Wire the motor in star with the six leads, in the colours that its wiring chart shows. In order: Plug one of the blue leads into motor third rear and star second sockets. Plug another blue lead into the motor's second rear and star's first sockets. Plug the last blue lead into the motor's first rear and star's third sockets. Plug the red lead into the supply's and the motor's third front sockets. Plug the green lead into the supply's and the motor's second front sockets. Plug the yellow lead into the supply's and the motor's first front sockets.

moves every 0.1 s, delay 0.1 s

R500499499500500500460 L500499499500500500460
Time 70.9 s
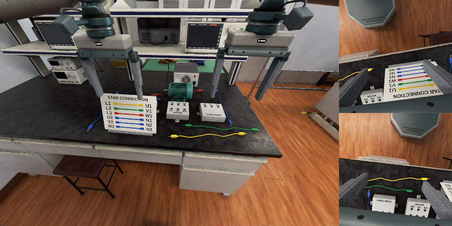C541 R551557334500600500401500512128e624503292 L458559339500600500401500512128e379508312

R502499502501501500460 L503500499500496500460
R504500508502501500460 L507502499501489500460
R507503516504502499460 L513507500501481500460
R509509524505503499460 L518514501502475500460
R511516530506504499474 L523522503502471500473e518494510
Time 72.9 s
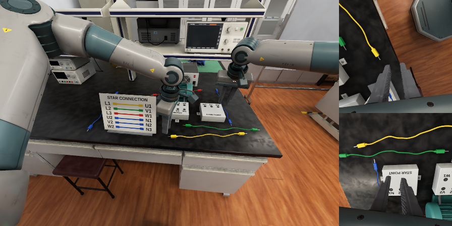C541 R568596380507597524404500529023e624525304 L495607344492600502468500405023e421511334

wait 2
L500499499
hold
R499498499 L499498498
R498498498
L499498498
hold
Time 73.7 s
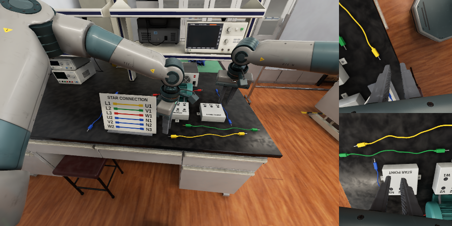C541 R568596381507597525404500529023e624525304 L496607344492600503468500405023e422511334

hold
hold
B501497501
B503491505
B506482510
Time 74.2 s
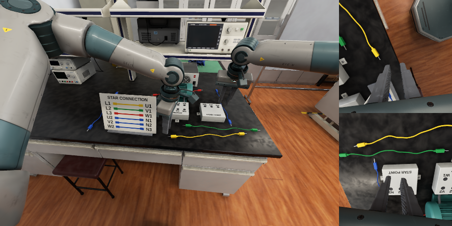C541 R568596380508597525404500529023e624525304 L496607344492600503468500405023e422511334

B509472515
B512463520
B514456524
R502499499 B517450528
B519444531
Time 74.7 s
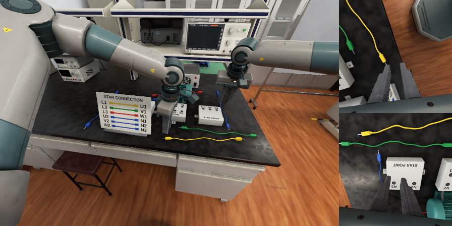C541 R568596381508597525404500529023e622525303 L496607344492600503468500405023e420511334

B521440533
B521437535
B522435536
B523433537
B523434536
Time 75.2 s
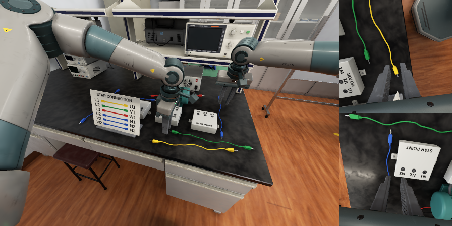C541 R568596381507597525404500529023e624525305 L496607344492600503468500405023e422511334

B522437535
B520441533
B518445531
B516450528
B514457524
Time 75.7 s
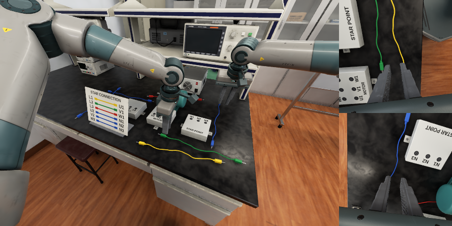C541 R568596380507597525404500529023e621525302 L495607344492600503468500405023e419511334

B512465519
B509473515
B506482510
B503491505
hold
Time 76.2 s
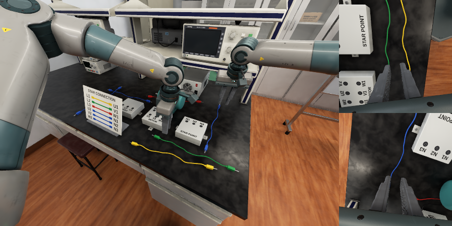C541 R567596380507597525404500529023e622525304 L495607344492600503468500405023e420510334

hold
hold
hold
hold
hold
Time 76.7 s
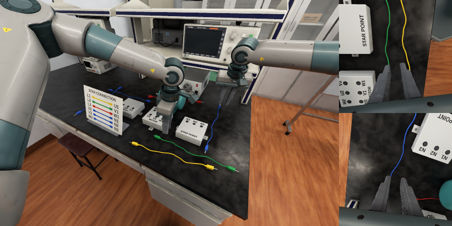C541 R568596380507597525404500529023e624525304 L496607344492600503468500405023e422510334

hold
hold
R503505507501501500500 L508504499500493500500
R507511517503502499500 L517509499500485501500
R512519528504503499500 L530513498500477501500
R515523536505503498500 L539514498501472502500
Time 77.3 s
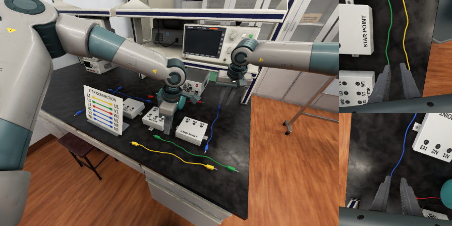C541 R569597383508596526404500530023e624526305 L498608344491600502474500403023e425511335

R518525540505504498500 L546513497501469502500
R519525543506504498500 L550511496501467502500e559505503
R520525543506504498500 L552509495501467501500e559506500
R520525543506504498500 L553507494500467501500e557507498
R519524542506504498500 L551507494500467501500
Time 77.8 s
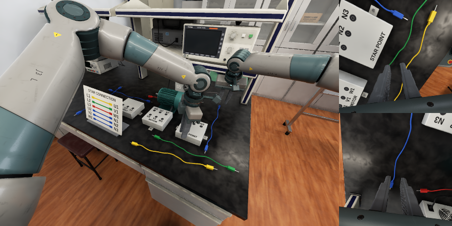C541 R575607398511595531406500534023e619534310 L514613343488599498513500401023e447513336

R518522540506504497500 L549507494500466501500
R516521536505504497500 L545508494500466501500
R515518533505504497500 L540509494499466501500
R512516527505504498500 L533511495499467501500
R510513521506504498500 L526514495499468501500
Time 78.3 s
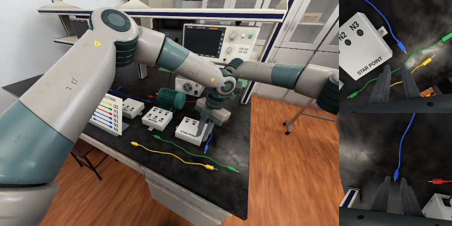C541 R584618416516592537408500540023e612543317 L537617341488599491563500422023e467517334

R506511514505503498500 L518515496500472500500
R504507509504503498500 L511515497500476500500
L504510498500484500500
R499501501
hold
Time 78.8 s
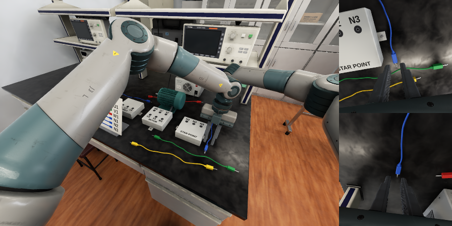C541 R587623423520589541410500545023e609547319 L545623339491599486588501452023e474521334

hold
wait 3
L498499500
R499498499
hold
hold
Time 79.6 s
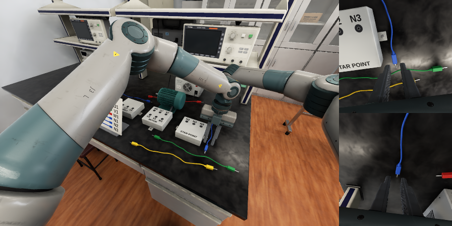C541 R587623423521589541411500545023e609547319 L545624340492599485589501454023e474521334

R497509500 L499509504500498500500
R495519501501499500500 L499519509500496500500
R495526501 L499527509
R496526501 L499527505
R498523499500499500500 L500524501
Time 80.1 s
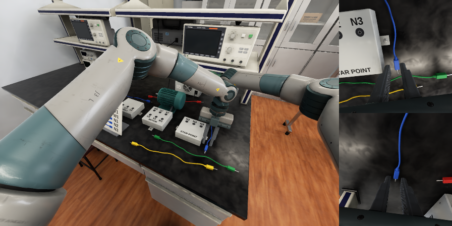C541 R586629423520588542410500544023e608550319 L545630342492599485590501457023e475525335

R499518498 L499519499
R499511498 L499512498e505508500
L499505499
hold
hold
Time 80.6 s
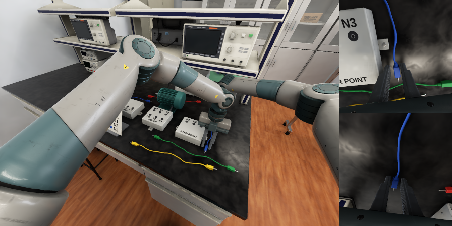C541 R586635423520589542410500543023e607554320 L545636342492599485590501457023e477529336

hold
R500498499500500500477 L498499499500500499477
hold
hold
R499499499
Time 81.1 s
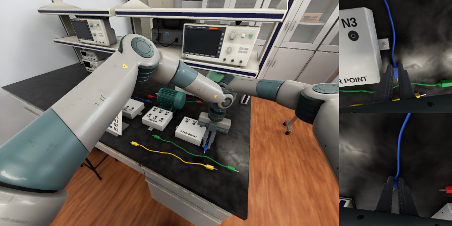C541 R586635423520589542410500543012e607554320 L545636342493599485590500457012e476529336

hold
hold
R499494498499503500500 L499483498502500500500
R499489497499506500500 L498465496503501499500
R499487495498512501500 L497443495506502497500
R498487491496517502500 L494431495509503496500
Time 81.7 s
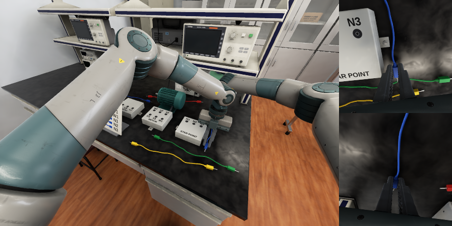C541 R586634423521589540412500547012e607553320 L545630342494599487590500457012e475525335

R496488486495522503500e479494509 L489426500511503494500
R494487481494526505500e478492510 L484427506513504493500
R492485475494530506500 L478437515514505492500
R490483469494532507500 L473450523515505492500
R487483464494532508500 L468467533516505491500
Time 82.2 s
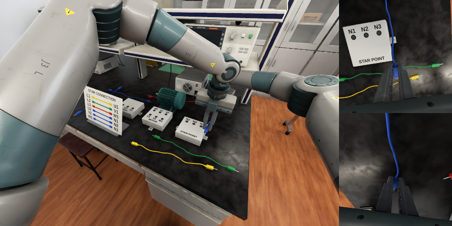C541 R584629416527593525434499575012e601549323 L539602345503600505588500452012e462501328

R484482461494532509500 L465481540516505491500
R482482459494532510500 L463495545516505490500
R480481458495532511500 L462504548516505490500e453498501
R479483458496532512500 L461512548515505490500e454507505
R477483459497532513500 L462515547515505490500e447522512
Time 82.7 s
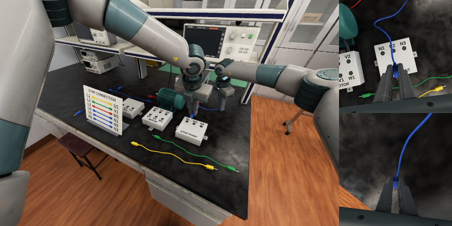C541 R578622400521598506475499597012e603544322 L525597363518595527584500445012e442493325

R476484461499532513500 L464516544515504490500e440539519
R475485464500532514500 L466515541515504490500e438546519
R474487468501531514500 L471510536515504490500e441547514
R474488472502531515500 L475504530515504490500e443546509
R473490475504531515500 L479499523514504489500
